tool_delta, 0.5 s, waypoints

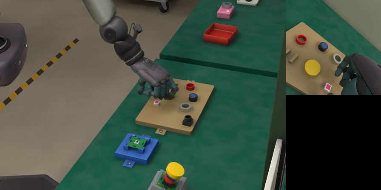R 20 743 1135, 1 100 0, 93 0 -36, 22, tips 16 21 107, 16 73 108, 6 43 74, -10 40 66, -21 39 60. Camera 1577, -2 54 84, 100 3 0

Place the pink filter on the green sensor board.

R499499523500500500495t500502500i501494499m500500500r500499499l500500499
